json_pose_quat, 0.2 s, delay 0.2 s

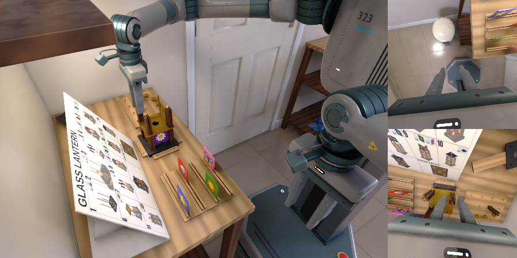R 602 -407 160, 2 -1 -100, 7 -100 1, 36. L 406 140 178, 0 0 -100, 6 -100 0, 46. Base. Camera 719 265 630, -33 -67 -66, -90 45 -1
{"right": {"position": [0.602, -0.407, 0.160], "rotation": [0.007, 0.999, 0.036, 0.012], "gripper": 0.036}, "left": {"position": [0.406, 0.140, 0.178], "rotation": [0.002, -0.999, -0.032, 0.001], "gripper": 0.046}, "base": [0.000, 0.000, 0.000]}

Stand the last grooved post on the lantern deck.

{"right": {"position": [0.596, -0.436, 0.212]}, "left": {"position": [0.407, 0.141, 0.178]}}
